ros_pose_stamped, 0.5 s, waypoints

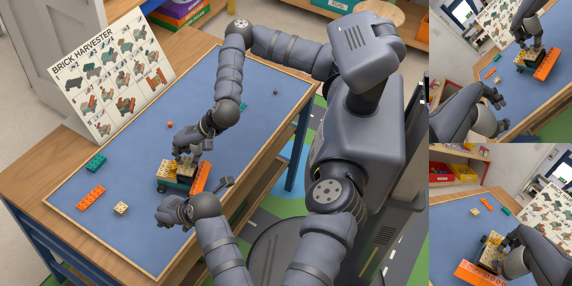R 465 47 874, -1 11 -99, 100 -3 -1, 9, tips 15 31 124, 15 65 125, 7 44 63, -10 43 56, -22 42 51. L 424 248 881, -1 0 -100, -90 43 0, 23, tips 15 -28 125, 23 -66 125, 6 -66 125, -10 -41 66, -21 -40 59. Base. Camera 191 772 1859, 17 -63 -76, -97 -25 0
right_pose: {position: {x: 0.4647, y: 0.0475, z: 0.8736}, orientation: {x: -0.716, y: -0.696, z: -0.035, w: 0.042}}
right_gripper: {position: 0.0090}
right_thumb: {thumb_x: 0.0151, thumb_y: 0.0308, thumb_z: 0.1243}
right_index: {index_x: 0.0154, index_y: 0.0652, index_z: 0.1252}
right_middle: {middle_x: 0.0067, middle_y: 0.0445, middle_z: 0.0632}
right_ring: {ring_x: -0.0101, ring_y: 0.0426, ring_z: 0.0563}
right_little: {little_x: -0.0222, little_y: 0.0418, little_z: 0.0513}
left_pose: {position: {x: 0.4235, y: 0.2479, z: 0.8806}, orientation: {x: 0.535, y: -0.845, z: -0.001, w: 0.002}}
left_gripper: {position: 0.0230}
left_thumb: {thumb_x: 0.0151, thumb_y: -0.0277, thumb_z: 0.1245}
left_index: {index_x: 0.0234, index_y: -0.0658, index_z: 0.1249}
left_middle: {middle_x: 0.0062, middle_y: -0.0655, middle_z: 0.1252}
left_ring: {ring_x: -0.0101, ring_y: -0.0406, ring_z: 0.0660}
left_little: {little_x: -0.0211, little_y: -0.0395, little_z: 0.0594}
base: {forward: 0.0000, left: 0.0000, turn_left: 0.000}

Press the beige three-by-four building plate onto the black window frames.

right_pose: {position: {x: 0.4653, y: 0.0465, z: 0.8713}, orientation: {x: -0.716, y: -0.696, z: -0.035, w: 0.042}}
right_gripper: {position: 0.0000}
right_thumb: {thumb_x: 0.0159, thumb_y: 0.0410, thumb_z: 0.1213}
right_index: {index_x: 0.0160, index_y: 0.0554, index_z: 0.1223}
right_middle: {middle_x: 0.0067, middle_y: 0.0445, middle_z: 0.0631}
right_ring: {ring_x: -0.0102, ring_y: 0.0429, ring_z: 0.0565}
right_little: {little_x: -0.0218, little_y: 0.0419, little_z: 0.0514}
left_pose: {position: {x: 0.4235, y: 0.2473, z: 0.8808}, orientation: {x: 0.534, y: -0.845, z: -0.001, w: 0.002}}
left_gripper: {position: 0.0231}
left_thumb: {thumb_x: 0.0153, thumb_y: -0.0277, thumb_z: 0.1245}
left_index: {index_x: 0.0234, index_y: -0.0658, index_z: 0.1250}
left_middle: {middle_x: 0.0063, middle_y: -0.0652, middle_z: 0.1251}
left_ring: {ring_x: -0.0102, ring_y: -0.0403, ring_z: 0.0655}
left_little: {little_x: -0.0215, little_y: -0.0395, little_z: 0.0588}
